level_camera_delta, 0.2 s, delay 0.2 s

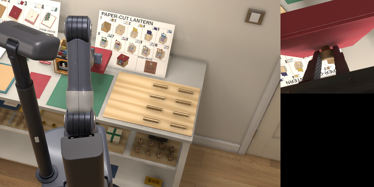R -160 1381 1451, 10 59 80, -99 -1 13, 24. Base. Camera 1583, 4 75 66, 100 -5 0

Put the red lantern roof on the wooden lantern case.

R424501560499500500476 B500500500
